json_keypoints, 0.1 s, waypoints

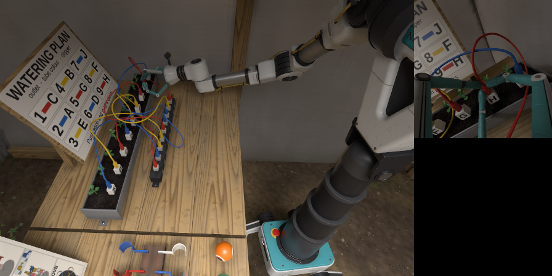R 678 -614 118, 93 -21 -29, -36 -44 -83, 11, tips 0 -9 167, 12 7 168, -11 5 167. Base. Camera 473 331 786, -8 -65 -76, -99 11 1
{"arm": {"points": [566.0, -589.2, 153.2, 683.5, -607.1, 130.8, 672.6, -620.5, 105.4], "thumb": [0.0, -9.0, 167.1], "index": [12.3, 6.7, 167.7], "middle": [-11.2, 4.6, 167.1]}, "base": [0.0, 0.0, 0.000]}

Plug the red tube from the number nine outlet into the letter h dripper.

{"arm": {"points": [565.7, -589.4, 150.3, 681.6, -609.5, 124.3, 674.6, -618.3, 107.7], "thumb": [0.0, -1.0, 162.0], "index": [0.3, -0.3, 160.8], "middle": [-1.2, 0.6, 161.1]}, "base": [0.0, 0.4, 0.000]}
